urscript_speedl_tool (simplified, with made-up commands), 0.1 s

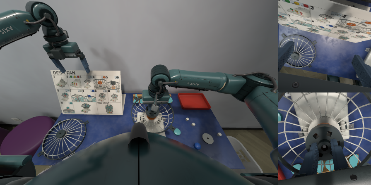R 70 409 257, 0 100 0, -100 0 -3, 24. L -310 262 382, -1 100 -1, 100 1 0, 110. Base. Head 0 48. Camera 1388, 0 74 67, 100 0 0

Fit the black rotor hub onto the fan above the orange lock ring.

right: speedl(in_tool([0.000, 0.001, 0.019, 0.00, 0.00, 0.00]), a=5)
right: rq_move(254)
left: speedl(in_tool([0.000, 0.000, 0.000, 0.00, 0.00, 0.00]), a=5)
left: rq_move(0)
set_base([0.000, 0.000, 0.00])
set_head([0.00, 0.00])
